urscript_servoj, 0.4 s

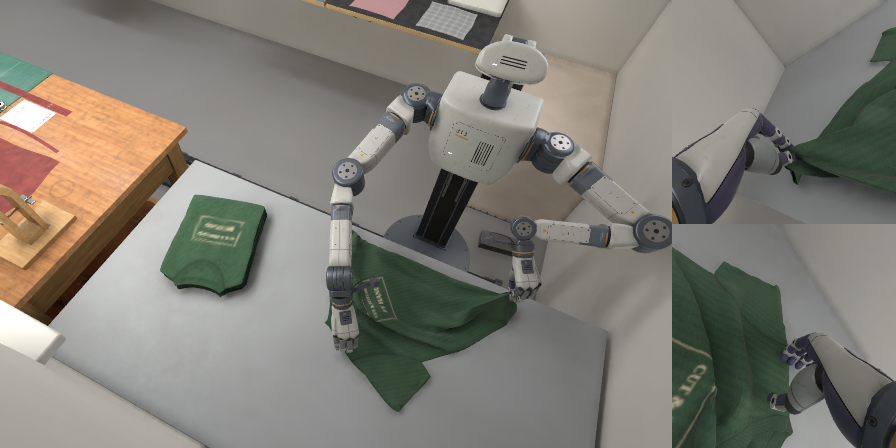R joints 75 17 -86 42 91 -43 -18, 753 -110 30, 0 0 -100, 79 62 0, 54, tips 15 12 124, 21 81 125, 4 81 125, -12 82 122, -28 84 109. L joints 83 67 -110 143 18 -97 113, 429 298 107, 22 14 -97, -82 -50 -26, 0, tips 16 -37 125, 21 -52 126, 9 -51 126, -13 -47 122, -28 -49 109. Torso joints 677. Base. Camera 1159 -1 1299, -50 -22 -84, -45 89 4
servoj([1.3018, 0.2938, -1.5008, 0.7345, 1.5949, -0.7521, -0.3158]) # right
rq_move(110) # right
set_thumb([0.015, 0.012, 0.124]) # right
set_index([0.021, 0.081, 0.125]) # right
set_middle([0.004, 0.081, 0.125]) # right
set_ring([-0.012, 0.082, 0.122]) # right
set_little([-0.028, 0.084, 0.109]) # right
servoj([1.4426, 1.1738, -1.9268, 2.4952, 0.3160, -1.7001, 1.9790]) # left
rq_move(255) # left
set_thumb([0.016, -0.037, 0.125]) # left
set_index([0.021, -0.052, 0.126]) # left
set_middle([0.009, -0.051, 0.126]) # left
set_ring([-0.013, -0.047, 0.122]) # left
set_little([-0.028, -0.049, 0.109]) # left
set_torso([0.677])
set_base([0.000, 0.000, 0.0000])

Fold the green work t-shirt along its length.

servoj([1.2947, 0.2899, -1.4984, 0.7259, 1.5951, -0.7469, -0.3230]) # right
rq_move(111) # right
set_middle([0.005, 0.081, 0.125]) # right
set_little([-0.027, 0.083, 0.109]) # right
set_thumb([0.021, -0.081, 0.100]) # left
set_index([0.019, -0.025, 0.113]) # left
set_middle([0.005, -0.038, 0.118]) # left
set_ring([-0.013, -0.047, 0.121]) # left
set_base([0.000, 0.000, 0.0005])
